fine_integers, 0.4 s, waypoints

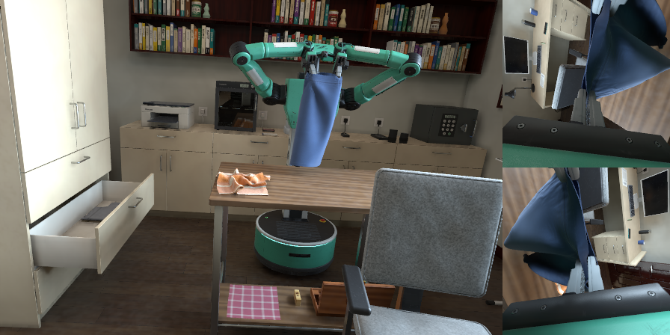R 423 -59 947, 74 14 -66, 67 -1 75, 7. L 422 68 949, 74 -14 -66, -67 0 -74, 3. Base. Camera 2171 -349 909, -97 0 -26, -2 100 6
42285,-5888,94695,17110,18056,9108,678,42170,6811,94901,-17083,18169,-9148,284,0,0,0

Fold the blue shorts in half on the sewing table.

42239,-5901,94770,17106,18060,9059,582,42133,6819,94932,-17146,18170,-9178,492,-11083,2819,10
